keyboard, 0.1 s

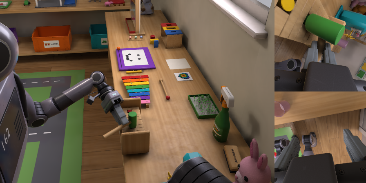R 78 495 222, 0 100 0, 13 0 -99, 94. L -51 729 881, 51 56 -65, 39 -83 -40, 14. Camera 836, 0 55 83, 100 -1 0

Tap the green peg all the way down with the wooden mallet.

L> r14 s1 x14
